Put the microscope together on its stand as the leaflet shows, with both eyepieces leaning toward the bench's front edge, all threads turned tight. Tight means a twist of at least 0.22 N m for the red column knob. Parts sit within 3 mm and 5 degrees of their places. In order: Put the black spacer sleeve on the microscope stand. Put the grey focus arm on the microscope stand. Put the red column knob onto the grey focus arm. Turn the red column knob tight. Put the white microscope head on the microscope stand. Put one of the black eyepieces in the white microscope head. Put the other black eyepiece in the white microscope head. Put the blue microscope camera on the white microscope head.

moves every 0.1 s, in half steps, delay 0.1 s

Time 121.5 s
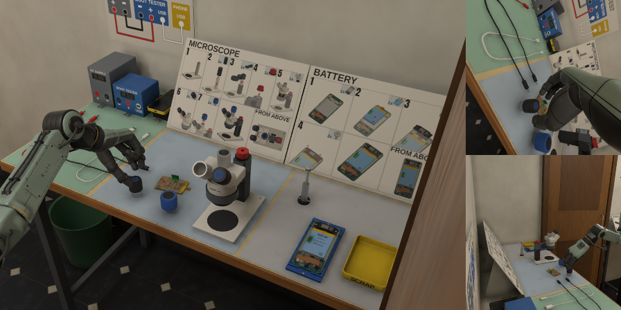C536 R436698496546588492517500599052t520522648i531593650m508592649r487548579e386660389

R500526500
R500512500t500499500
hold
hold
Rt500503500i500497500m500495499
Rt500507500i500493500m500492499
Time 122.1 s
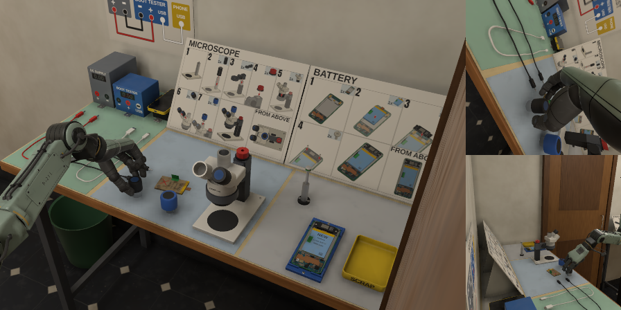C536 R437704496546588492517500599053t519520649i531592650m508592650r487548580e386660388

Rt500510500i500490500m500489499
Rt500511500i500489500m500489500
Rt500510500i500489500m500490500
Rt500498500i500495500m500499500
Rt500506499m500498499r500500499
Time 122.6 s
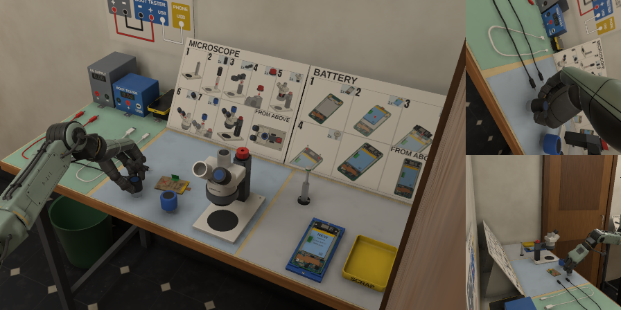C536 R437704496546588492517500599031t519530649i531580650m508580650r487548580e386660388

Rt502521494i499492497m500492496r500500497
Rt504535488i498486495m499485494r500500496
Rt504537486i498483494m499483493
R500496500t504537487i497481494m499481493r500500496
R500488500t504535487
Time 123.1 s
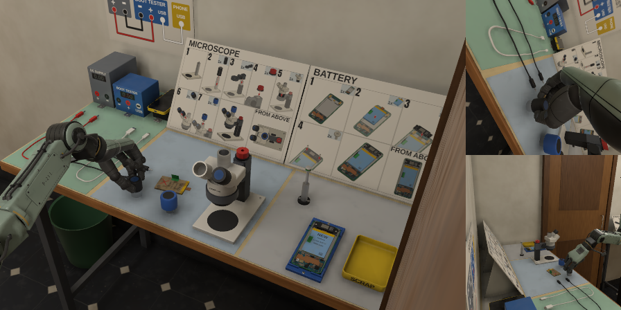C536 R437704496546588492517500599028t520532648i531580650m508579649r487548577e386660388

R500474500r500500497
R503460500t504536487r500501497
R515446496501496498500
R531432490503492495500r500501497
R546424484506486492500
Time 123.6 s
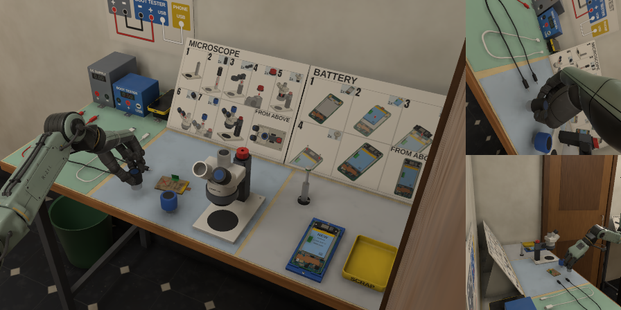C536 R438696496547588493515499599028t520532648i531579650m508579650r487549572e386660388

R558424477511482488500r500501497
R564428472513480485500
R564430469517480483500
R562432468520480482500m499482492r500501499
R557434465519482484500
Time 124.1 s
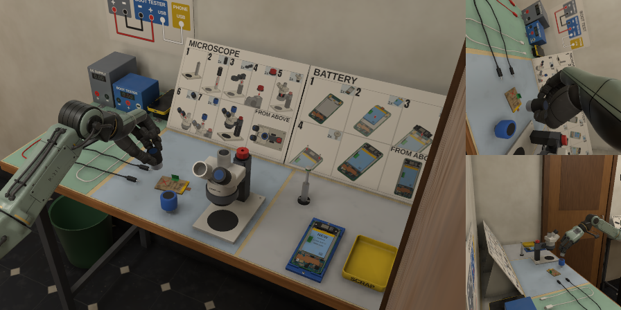C536 R454675490556582512497487599028t520532648i531579650m508579650r486550568e382660386

R551438463519482484500
R545442461519484484500
R543444457519484484500
R537452452518484486500
R530460448519486487500
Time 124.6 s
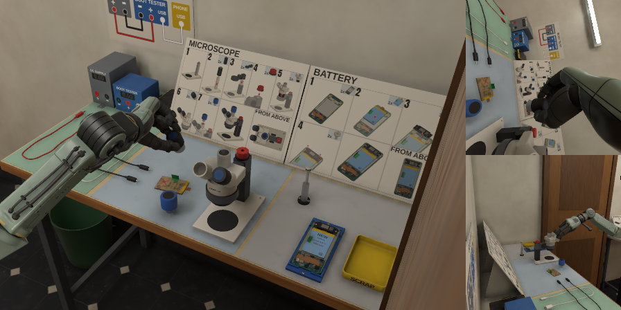C536 R468657480563568538477470593028t520532648i531579650m508579650r486551568e378660387

R525472444519486487500
R520484441519488487500
R515494437518488488500
R513504430517488487500
R512516428515490489500
